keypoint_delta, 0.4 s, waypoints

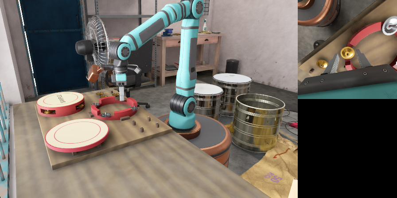R -136 369 1022, 0 100 0, 15 0 -99, 54. Camera 424, 0 35 94, 100 0 0

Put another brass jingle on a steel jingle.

R438468537499500499499500499
